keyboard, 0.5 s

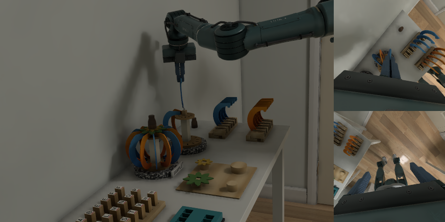R 601 112 1470, 0 100 0, 89 0 46, 110. L 26 280 1401, -1 97 26, 100 -1 5, 2. Base. Camera 518, -2 27 96, 100 8 0

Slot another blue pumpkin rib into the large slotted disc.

L> d1 f83 s8 x2
